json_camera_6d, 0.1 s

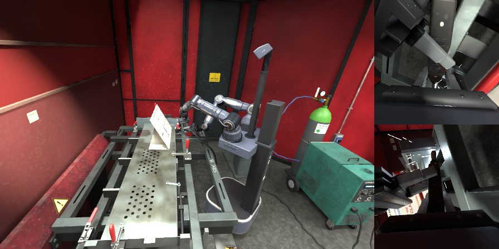R -20 57 1757, -91 12 40, 22 95 21, 29. L -24 39 1802, 3 86 50, -92 22 -32, 42. Base. Camera 836, 5 -91 -41
{"right": {"position": [-0.020, 0.057, 1.757], "rotation": [0.357, -0.279, 0.891, 0.224, 0.952, 0.209], "gripper": 0.029}, "left": {"position": [-0.024, 0.039, 1.802], "rotation": [0.381, 0.457, -0.804, -0.924, 0.215, -0.316], "gripper": 0.042}, "base": [0.000, 0.000, 0.000]}

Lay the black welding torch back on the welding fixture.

{"right": {"position": [-0.021, 0.056, 1.757], "rotation": [0.380, -0.281, 0.882, 0.213, 0.954, 0.212], "gripper": 0.000}, "left": {"position": [-0.024, 0.039, 1.802], "rotation": [0.382, 0.458, -0.803, -0.924, 0.211, -0.319], "gripper": 0.037}, "base": [0.000, 0.000, 0.000]}
